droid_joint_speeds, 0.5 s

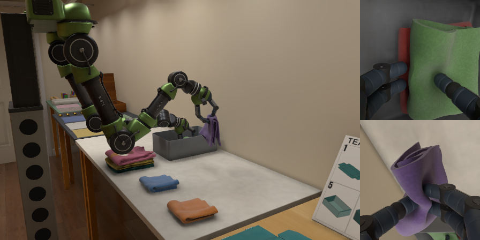R joints 6 14 125 -8 -77 -165, 608 -283 257, 38 1 -93, -87 34 -35, 3, tips 0 -9 141, 12 11 145, -12 12 145. L joints -23 15 81 -44 -38 -136, 694 52 54, 48 7 -87, 87 3 48, 32, tips 0 25 146, 12 -24 146, -12 -23 147. Torso joints 624. Base. Camera -128 -1389 538, 46 86 -21, 88 -47 -3

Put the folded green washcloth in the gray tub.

[0.00, 0.00, 0.00, 0.00, 0.00, 0.00, 1.00, 0.000, 0.000, 0.000, 0.000, 0.000, 0.000, 0.000, 0.000, 0.000, -0.02, -0.04, 0.14, 0.19, -0.18, -0.19, 0.71, 0.000, 0.003, 0.001, 0.000, -0.002, 0.000, 0.000, -0.002, 0.000, 0.000, 0.000, 0.000, 0.000]
